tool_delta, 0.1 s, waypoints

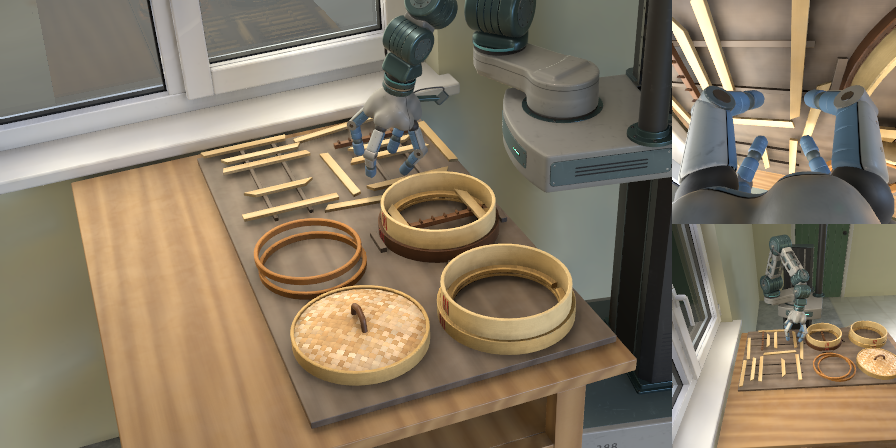R 11 961 1724, -23 97 12, -46 0 -89, 77, tips 0 -48 158, 49 0 158, 0 48 158, -49 0 158. Base. Camera 1045, -4 54 84, 100 8 0

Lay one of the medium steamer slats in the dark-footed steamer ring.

R499501500500500500470t500517500i485500500m500484500r516500500 B500500500
